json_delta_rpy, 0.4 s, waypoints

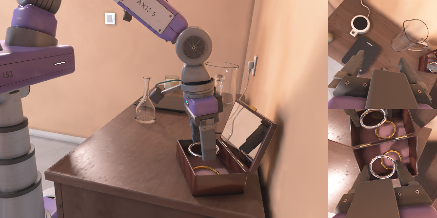R 652 -111 66, 18 8 -98, 39 -92 0, 69. L 488 220 275, 52 24 -82, 42 -91 0, 94. Camera 681 -634 324, -22 92 -32, 97 25 6

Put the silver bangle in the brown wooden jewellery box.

{"right": {"position": {"x": 0.5, "y": 0.5, "z": -39.3}, "rotation": {"roll": 0.2, "pitch": -0.9, "yaw": 1.4}, "grip": 0.89}, "left": {"position": {"x": 0.2, "y": -0.1, "z": 0.0}}}
